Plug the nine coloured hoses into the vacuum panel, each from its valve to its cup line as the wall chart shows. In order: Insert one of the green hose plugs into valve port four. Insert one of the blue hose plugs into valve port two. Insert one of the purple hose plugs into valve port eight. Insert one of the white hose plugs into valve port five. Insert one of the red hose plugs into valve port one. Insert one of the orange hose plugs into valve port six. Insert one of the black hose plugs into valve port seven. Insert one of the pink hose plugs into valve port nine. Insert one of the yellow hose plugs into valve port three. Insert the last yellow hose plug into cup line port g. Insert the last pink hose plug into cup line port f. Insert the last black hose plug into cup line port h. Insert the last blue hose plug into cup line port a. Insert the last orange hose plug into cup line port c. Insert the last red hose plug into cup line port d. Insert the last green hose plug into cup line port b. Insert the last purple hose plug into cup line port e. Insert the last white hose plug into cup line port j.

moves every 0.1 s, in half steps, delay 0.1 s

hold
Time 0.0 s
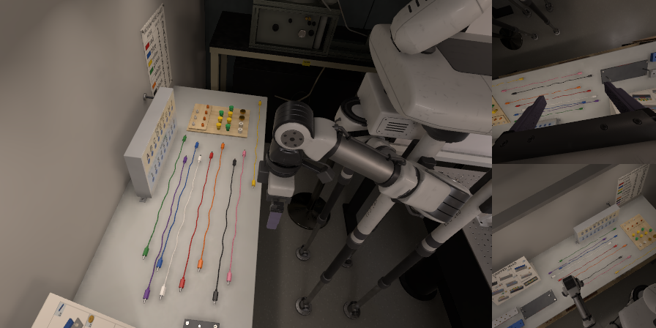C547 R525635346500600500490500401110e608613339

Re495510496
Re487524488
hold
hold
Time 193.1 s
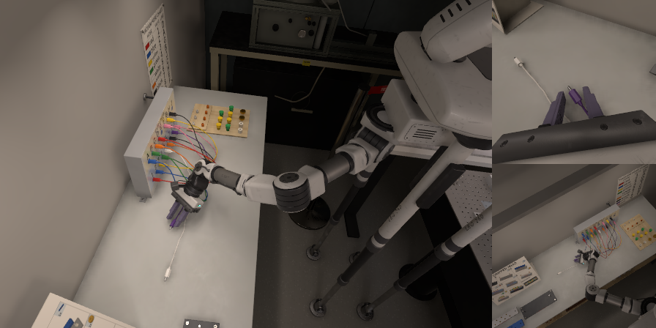C547 R451735390451571450429500570033e542652368

hold
R499502502
hold
R500500500500500500466
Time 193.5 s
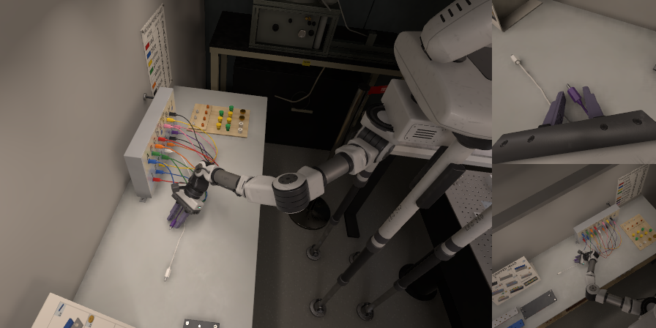C547 R451737390451571450429500570033e542654368

hold
hold
hold
hold
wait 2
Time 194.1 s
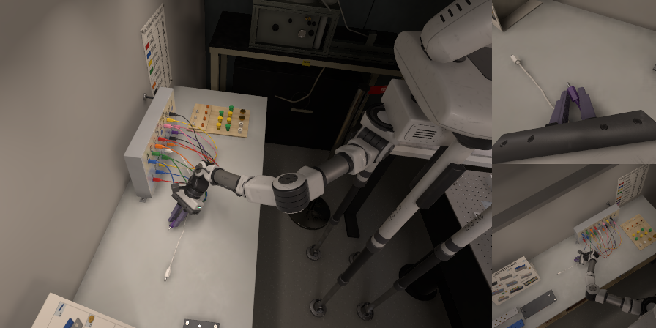C547 R451737390450571450429500570015e542654368

hold
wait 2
R500474500
R506448500500502500500
R528426501500504500500
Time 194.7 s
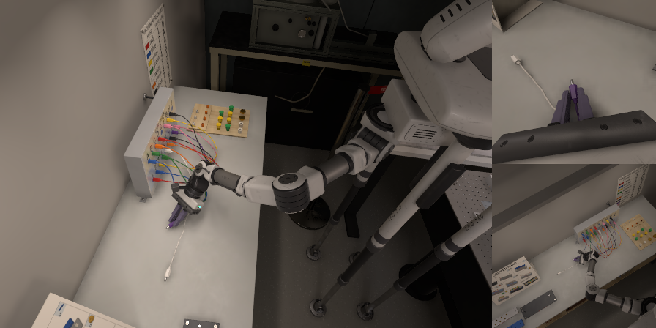C547 R451736390451571450429500570014e542653368

R554426500500508500500
R579440502500514500500e549436449
R597460507501518498500
R602470520501520498500
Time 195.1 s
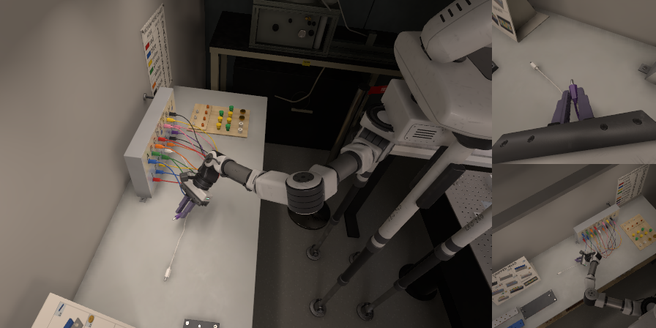C547 R461721391447570453433500574014e550641359

R598470536501522498500
R591468552501524498500
R583468566501524498500e523462490
R573466580500526500500e510464502
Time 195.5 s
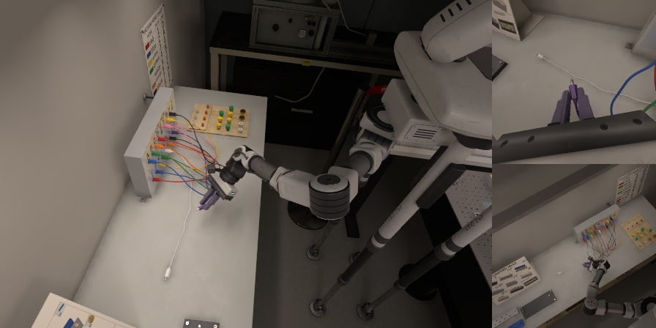C547 R482714397441571462446500584014e560633351

R563466589500528500500e497470512
R549464596501530498500
R534460602501530498500
R512456607501530498500
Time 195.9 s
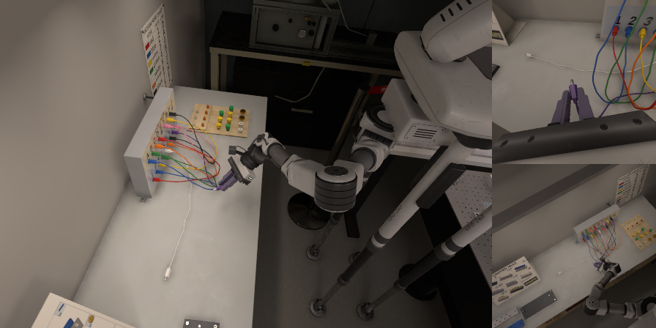C547 R495707415435571474463500593014e560626353

R495456606501528498500
R478456606501528498500e460512535
R463458601500528500500e458516539
R450460596500526500500
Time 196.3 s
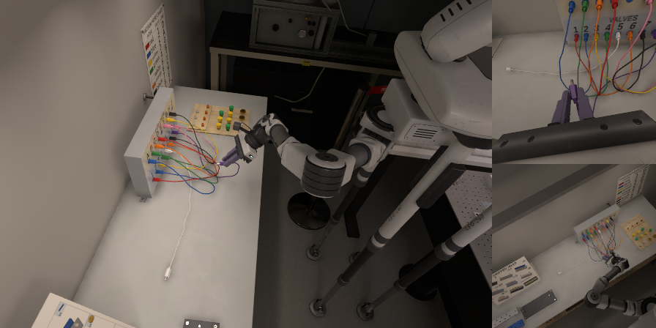C547 R495698437432572488483500599014e553625360

R440460592500524500500
R433464585501522498500
R421468576502520501500
R410478560502516501500
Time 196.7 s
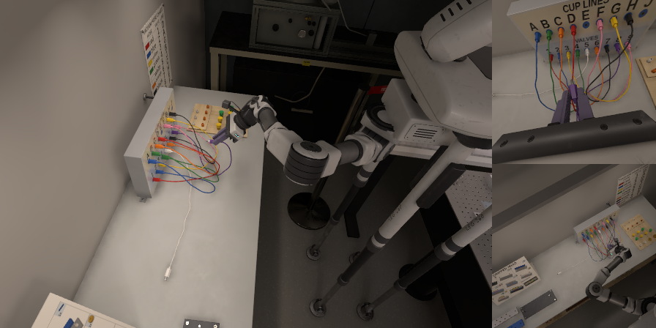C547 R483690456431573500501501600014e545625371

R401486546500512500500e470510546
R395498530500508500500e470518546
R392510521e470524546
R401536514
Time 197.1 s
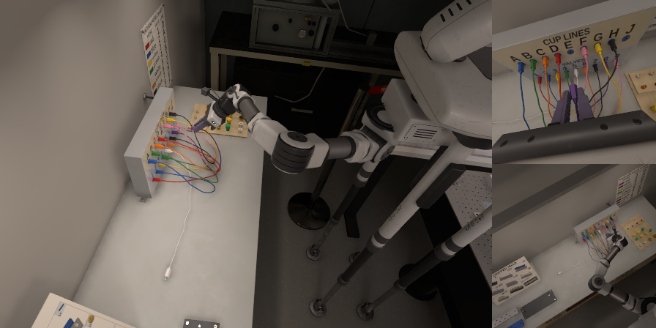C547 R464686467432573507510500600014e538627381

R416554509
R438554505
R456538501
R477520499
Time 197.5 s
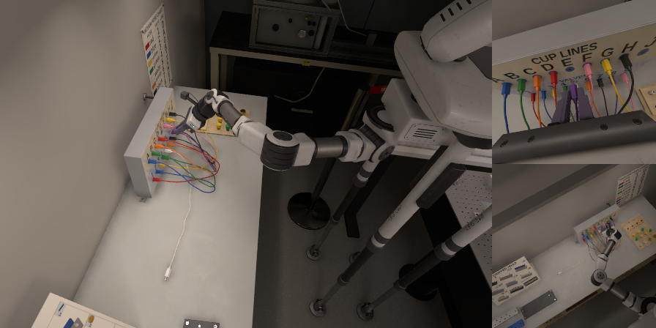C547 R446695470432573507510500599014e532635389

R489506500
hold
R498502499
hold
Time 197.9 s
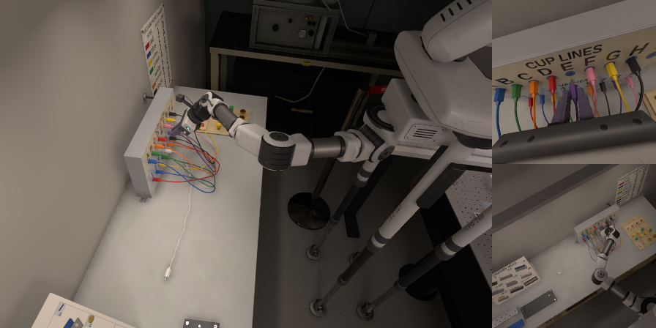C547 R443697470431573507510500599014e531638391

hold
hold
R491498501
R483498499
R480500501
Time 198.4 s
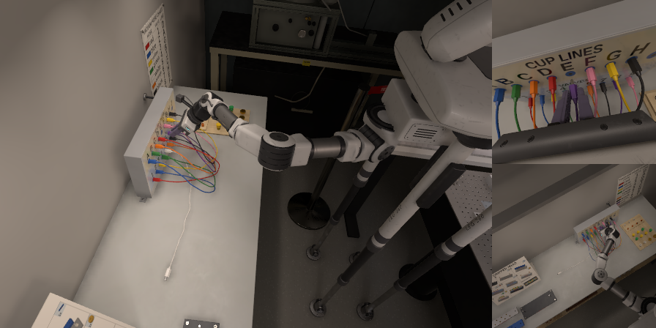C547 R442698470432573507510500599014e531638391

R482500501
R481500503
R480500502
R476500501
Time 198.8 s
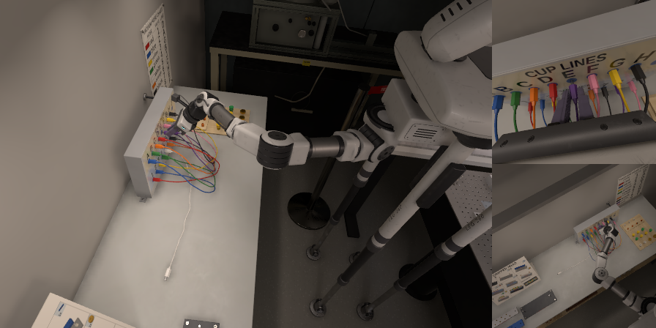C547 R438698470432573507510500599014e530639394

R476500501
R476500501
hold
R483500499
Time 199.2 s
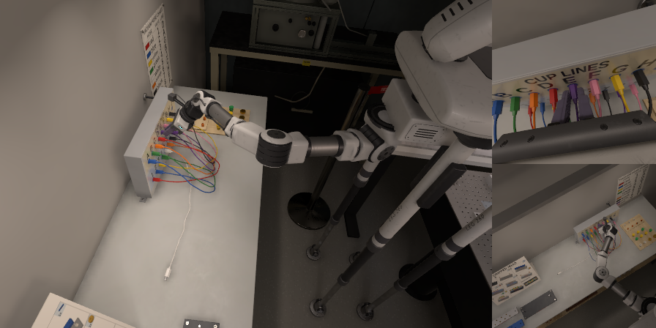C547 R436698470433574507510500599014e530640396

R485500500
R492500499
R501500498
R503500499
hold
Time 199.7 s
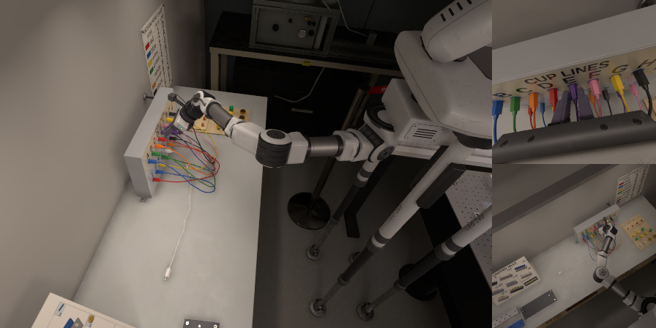C547 R436698470432573507510500599014e530639395

hold
R501500498500500500510
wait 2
R503500499
hold
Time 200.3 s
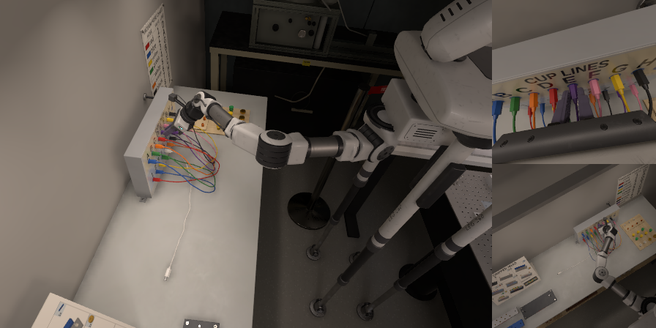C547 R436698470432572507511500599015e530640395

hold
R506488496
R521468491
R531452467500494500504
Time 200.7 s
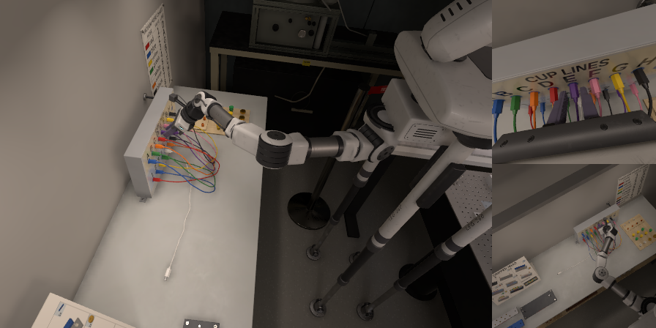C547 R437697470432573507510500599024e530639394

R536452433500484500500e528454449
R531466404500474500500
R522484388500468500500
R513498384500462500500
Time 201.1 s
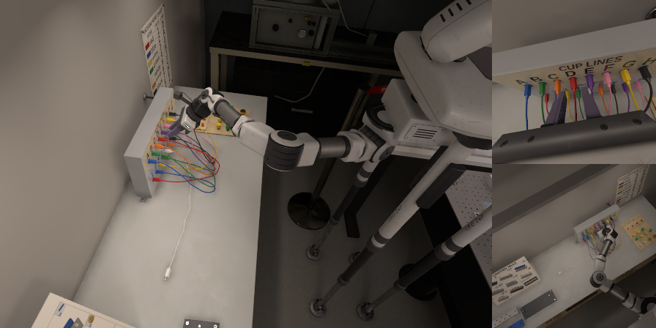C547 R443688458431572500500500600028e535631384

R510502387500460500500
R511506394500460500500
R511510399500460500500
R510518402498460499500
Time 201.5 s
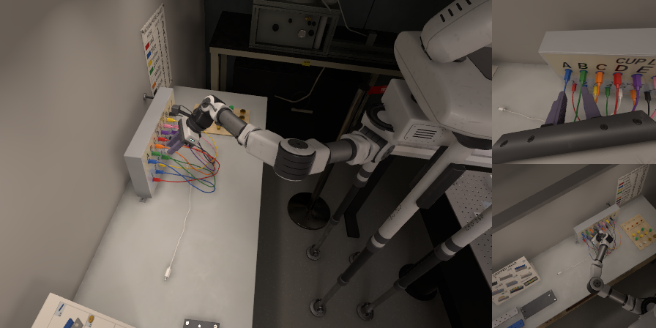C547 R446688435433572482473499596028e540629375

R510524407498458499500e507502488
R508528412499460502500e503504493
R509530415499460502500
R510536413498460499500
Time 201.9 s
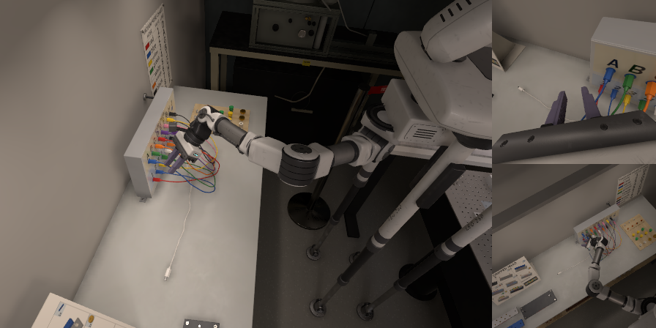C547 R448692415441572463447500585028e542630372

R509536415498460499500
R507536414499460502500
R508536412499460502500
R509538411498460499500
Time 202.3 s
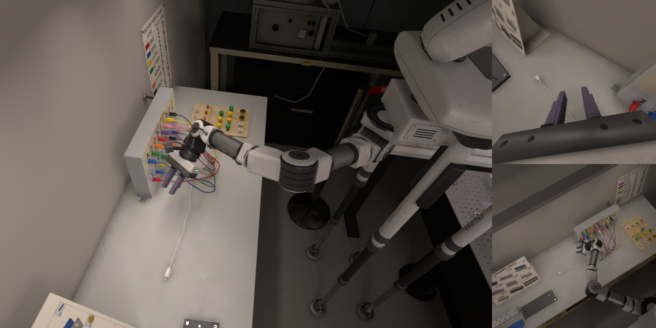C547 R450701395455571446423499563028e542636370

R509540409498460499500
R509540404499460502500
R511542399499460502500
R510544396500462500500
